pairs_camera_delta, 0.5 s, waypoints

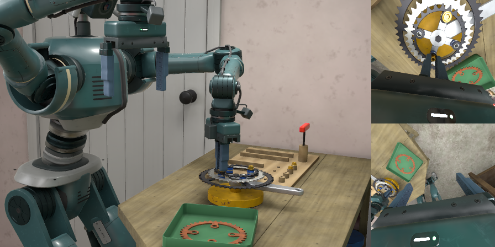R -93 -69 1003, -1 98 21, -74 13 -66, 110. L 95 111 1419, -1 98 19, 39 18 -90, 12. Base. Camera 1339, 1 -98 -20

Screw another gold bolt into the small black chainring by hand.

R: position x=+0 y=+0 z=+0 | L: position x=+0 y=+1 z=+0 rotation rx=-0.8 ry=+58.0 rz=+11.7 grip=-4 | base forward=+0 left=+0 turn_left=+0.0
